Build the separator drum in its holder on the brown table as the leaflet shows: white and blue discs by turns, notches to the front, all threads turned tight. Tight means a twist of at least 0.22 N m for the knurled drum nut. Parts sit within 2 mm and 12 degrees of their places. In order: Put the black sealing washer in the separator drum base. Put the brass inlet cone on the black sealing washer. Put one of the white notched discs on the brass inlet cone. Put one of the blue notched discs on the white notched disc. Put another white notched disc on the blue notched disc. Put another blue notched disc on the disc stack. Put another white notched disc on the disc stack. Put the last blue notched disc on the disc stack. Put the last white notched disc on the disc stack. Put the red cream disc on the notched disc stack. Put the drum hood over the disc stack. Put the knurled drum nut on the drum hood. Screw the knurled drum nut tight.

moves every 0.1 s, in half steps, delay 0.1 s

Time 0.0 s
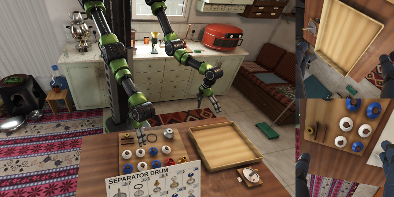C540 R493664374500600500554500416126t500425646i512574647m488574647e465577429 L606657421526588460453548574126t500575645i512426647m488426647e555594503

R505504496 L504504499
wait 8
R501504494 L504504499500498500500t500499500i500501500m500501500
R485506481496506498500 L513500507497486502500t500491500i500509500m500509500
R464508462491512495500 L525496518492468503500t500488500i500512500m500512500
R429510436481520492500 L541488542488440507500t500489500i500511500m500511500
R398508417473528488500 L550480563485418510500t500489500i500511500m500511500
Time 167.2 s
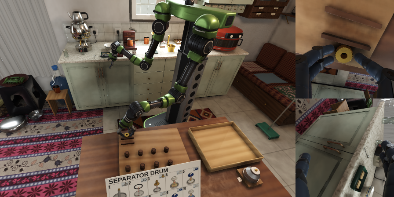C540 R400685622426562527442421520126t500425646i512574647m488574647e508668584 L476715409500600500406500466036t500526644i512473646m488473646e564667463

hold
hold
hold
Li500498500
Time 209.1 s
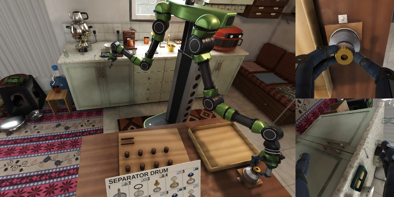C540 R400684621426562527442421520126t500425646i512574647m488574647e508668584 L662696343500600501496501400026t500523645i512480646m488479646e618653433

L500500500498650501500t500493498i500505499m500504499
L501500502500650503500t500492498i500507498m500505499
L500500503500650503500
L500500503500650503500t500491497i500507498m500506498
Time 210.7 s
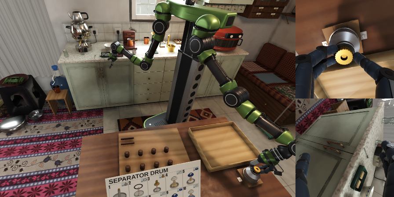C540 R401684621426562527442421520126t500425646i512574647m488574647e508668584 L662696343500600500400500508028t500523645i512479646m488478646e633625412

L501502502500390500500
L501502502500378500500
L500500500498374501500i500498500m500499500
L498500501497374500500t500501500
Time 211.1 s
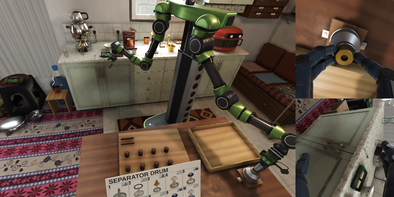C540 R401684621426562527442421520126t500425646i512574647m488574647e508668584 L663696343500600501414501449032t500525645i512477646m488476646e629639421

L500500503497374500500
L500500503499374498500m500499500
L501500502500372500500
L501500502499372498500
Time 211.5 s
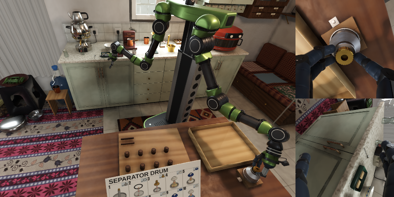C540 R400684621426562527442421520126t500425646i512574647m488574647e508668584 L662696343500600501469501405034t500526645i512475646m488475646e622650430

L503500500497380500500
L500500500497414500500
hold
hold
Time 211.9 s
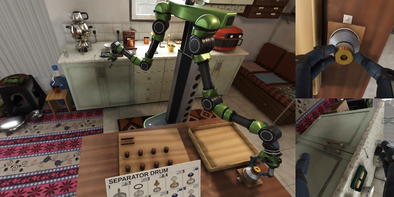C540 R400684621426562527442421520126t500425646i512574647m488574647e508668584 L663695343499600500530500405034t500526645i512475646m488475646e616655433

L501502502500496497500
L501502502
hold
L501502502500500500500
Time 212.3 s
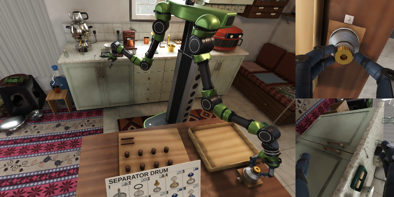C540 R401684621426562527442421520126t500425646i512574647m488574647e508668584 L663696343500600500534500406034t500526645i512475646m488475646e615655434

Lt500493500i500508500m500507500
L501502502501504502500t500498500i500501500m500501500
L502502503501510502500t500490497i500508498m500507498
L501502502500518500500
L501502502500534500500t500490497i500509498m500508498
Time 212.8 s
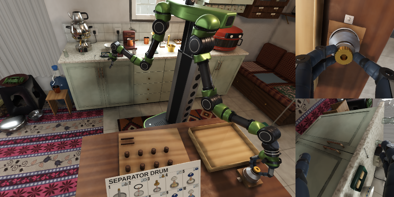C540 R400684621426562527442421520126t500425646i512574647m488574647e508668584 L663696343500600501531501405027t500522644i512478646m488478646e615655433

L501502502500554500500i500509498
L500502503498570501500t500490497i500510497m500508498
L500502503498578501500t500489497i500510497m500508498
L501502502498580501500t500488496i500511497m500509498
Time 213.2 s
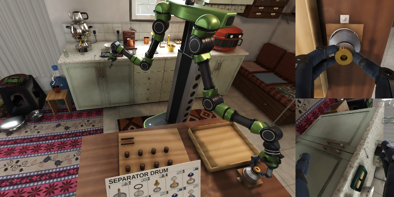C540 R400684621426562527442421520126t500425646i512574647m488574647e508668584 L663696343500600501507501400025t500521644i512479646m488479646e617654433

L501502502498582501500t500487496
L500502500498576501500t500486495i500512496m500509497
L501502502498566501500t500485495i500513496m500510497
L501502502498554501500i500514496m500511497
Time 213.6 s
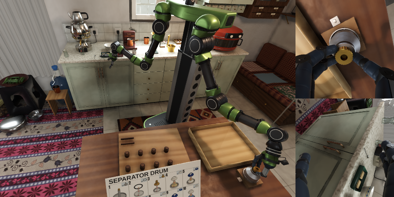C540 R400684622426562527442421520126t500425646i512574647m488574647e508668584 L662696343500600501463501407025t500521644i512478646m488480646e622650430

L501502502500548503500t500484494i500515495m500511496
L501502502500546503500
L501502502500546503500t500482493i500516495m500512496
L500502503498546501500
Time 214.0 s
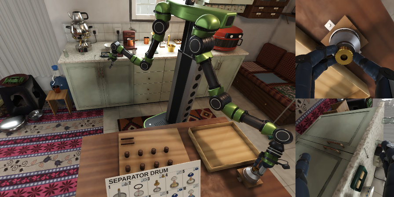C540 R400684622426562527442421520126t500425646i512574647m488574647e508668584 L662696343500600501437501422025t500521644i512478646m488480646e625647427

L500502503498544501500t500481492i500517494m500514495
L500502503498544501500
L500504500498544501500t500479491i500519493m500515495
L501502502500546500500
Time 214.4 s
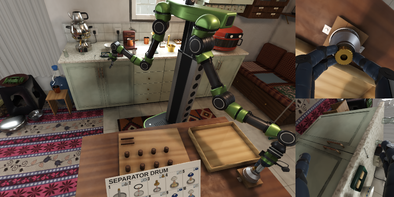C540 R400684621426562527442421520126t500425646i512574647m488574647e508668584 L662696343500600500420500441024t500521644i512480646m488480646e627643424

L501502502500546500500t500477491i500518494m500517494
L501502502501546502500
L501502502500546503500t500476489i500519493m500518493
L500502503500546503500
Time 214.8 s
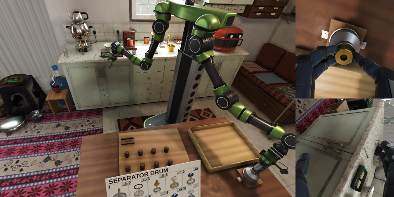C540 R400684622426562527442421520126t500425646i512574647m488574647e508668584 L662696343500600500407501463023t500521644i512480646m488480646e630638420

L500502503498546501500
L500502503500546500500
L501502502500546500500
L501502502501546502500
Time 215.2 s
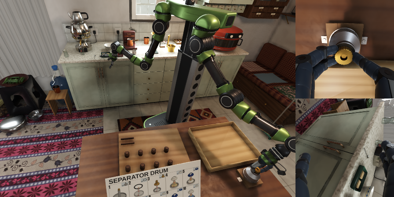C540 R400684621426562527442421520126t500425646i512574647m488574647e508668584 L662696343500600500401500488023t500520644i512480646m488481646e632632416

L501502502501546502500
L500502503500538503500
hold
L501502502500500500500
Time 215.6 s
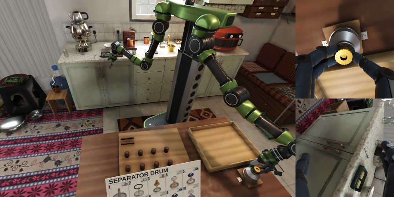C540 R400684622426562527442421520126t500425646i512574647m488574647e508668584 L662696343500600500401500512023t500521644i512480646m488481646e634624412

hold
hold
hold
hold
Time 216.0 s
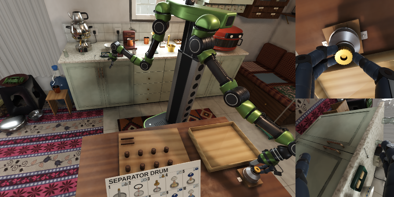C540 R400684621426562527442421520126t500425646i512574647m488574647e508668584 L662696343500600500401500512023t500520644i512480646m488481646e633625412

L503502500500516500500
L501502502500528500500
L501502502500528500500
hold
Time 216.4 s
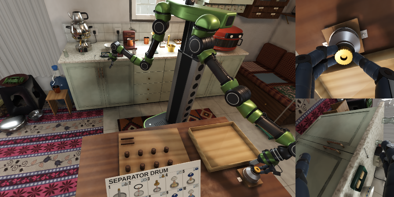C540 R400684622426562527442421520126t500425646i512574647m488574647e508668584 L662696343501600500402501520023t500521644i512480646m488481646e634622411

hold
hold
hold
L500500500t500487496i500510497m500510497
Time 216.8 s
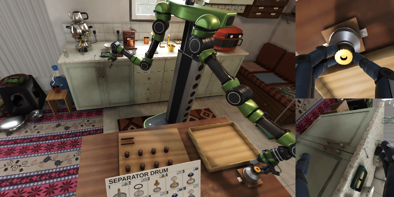C540 R400684622426562527442421520126t500425646i512574647m488574647e508668584 L662696343501600500403501524023t500520644i512480646m488481646e634620409

Lt500501500i500501500m500501500
L500498500t500502500i500499500m500499500
L502496499498504501500t500502500i500497500m500497500
L503490500493502498500t500503500i500496500m500496500
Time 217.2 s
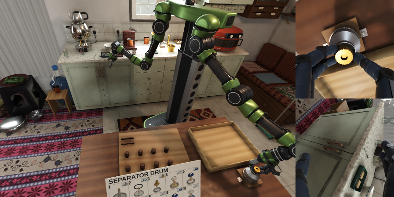C540 R401684621426562527442421520126t500425646i512574647m488574647e508668584 L662696343501600501403500524028t500523645i512478646m488479646e634620409

L503488500490502497500t500508500i500492500m500491500
Lt500517500i500486500m500484500
L500496503i500487501
Lt500509501m500491501
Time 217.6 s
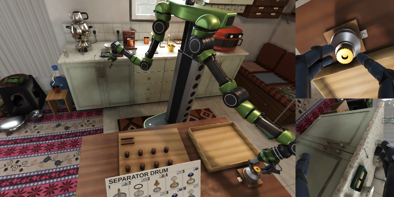C540 R400684621426562527442421520126t500425646i512574647m488574647e508668584 L662694343502600496403503525049t500534645i512469646m488468646e633626412

hold
hold
L501500502t500499500
L501496502499488498500t500508500i500491500m500491500
L501490502499466498500t500514500i500485500m500485500
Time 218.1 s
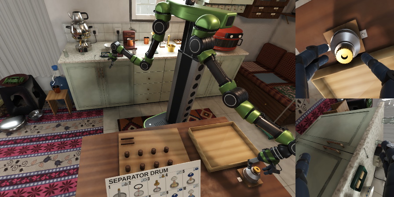C540 R401684621426562527442421520126t500425646i512574647m488574647e508668584 L662694343502600496403503525060t500540646i512462647m488462647e632626412

L501482502500444500500
L500470503500430500500
L498456507498422501500
L496442514498418501500
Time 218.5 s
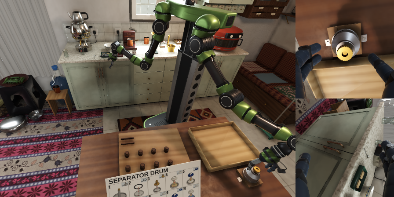C540 R401684621426562527442421520126t500425646i512574647m488574647e508668584 L662691343504600497400503495088t500553646i512448647m488448647e631632416

L487438528498416501500t500501500
L476438547498418501500
L465448569498422501500
L456458586498432501500
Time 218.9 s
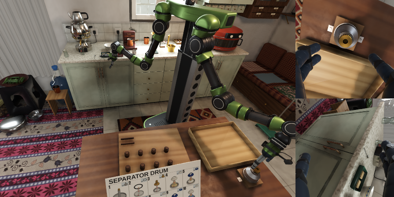C540 R401684621426562527442421520126t500425646i512574647m488574647e508668584 L660680347504600498413503450089t500554646i512448647m488447647e627644425

L454472593501444502500
L454482590501458502500
L465490571501472502500
L481496543
